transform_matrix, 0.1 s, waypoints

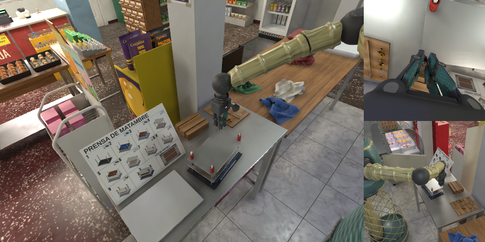R 723 -259 1026, -1 0 -100, -1 100 0, 12. Base. Camera 275 301 1722, 59 -43 -69, -65 -76 -8
matrix: -1.000 -0.014 -0.011 0.723 -0.014 1.000 -0.001 -0.259 0.011 -0.001 -1.000 1.026; gripper: 0.012
base: 0.000 0.000 0.000

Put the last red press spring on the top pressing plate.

matrix: -1.000 -0.014 -0.010 0.722 -0.014 1.000 -0.001 -0.260 0.010 -0.001 -1.000 1.021; gripper: 0.000
